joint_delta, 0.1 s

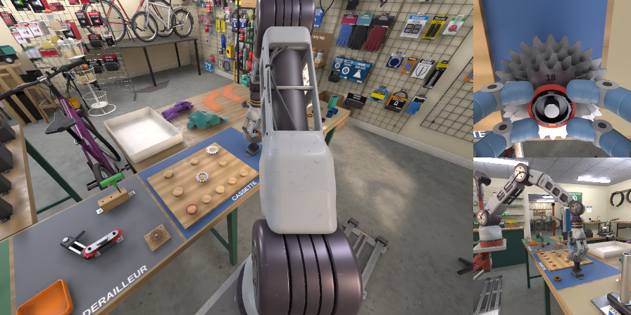R joints 44 50 81 0 50 47, 696 -461 113, 0 0 -100, -1 -100 0, 25, tips 18 -22 130, 18 19 130, -18 20 130, -18 -20 130. Torso joints 515. Base. Camera 212 132 631, 54 -52 -67, -70 -72 0

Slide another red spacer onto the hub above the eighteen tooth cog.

R500504501500495500485t500501499i500497499m500496499r500505497
